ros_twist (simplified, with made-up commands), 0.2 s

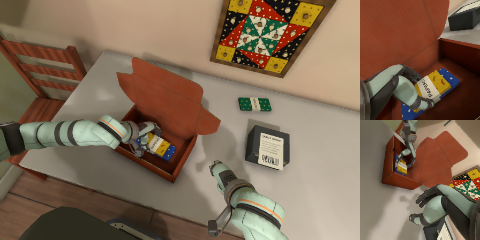R 386 -229 116, 15 -5 -99, 77 63 9, 27, tips 12 20 105, 18 59 105, 3 59 105. L 452 5 35, -3 -26 -97, -100 10 0, 49, tips 13 -8 104, 18 -70 105, 3 -70 105. Base. Camera 189 -165 659, 52 16 -84, 39 -92 6

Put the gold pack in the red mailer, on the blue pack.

right_twist: {linear: {x: 0.000, y: 0.000, z: 0.000}, angular: {x: 0.00, y: 0.00, z: 0.00}}
right_gripper: {position: 0.027}
right_thumb: {thumb_x: 0.000, thumb_y: 0.000, thumb_z: 0.000}
right_index: {index_x: 0.000, index_y: 0.000, index_z: 0.000}
right_middle: {middle_x: 0.000, middle_y: 0.000, middle_z: 0.000}
left_twist: {linear: {x: 0.000, y: -0.002, z: -0.008}, angular: {x: 0.00, y: 0.00, z: 0.00}}
left_gripper: {position: 0.035}
left_thumb: {thumb_x: 0.000, thumb_y: 0.000, thumb_z: 0.000}
left_index: {index_x: 0.000, index_y: 0.000, index_z: 0.000}
left_middle: {middle_x: 0.000, middle_y: 0.000, middle_z: 0.000}
cmd_vel: {linear: {x: 0.000, y: 0.000}, angular: {z: 0.00}}
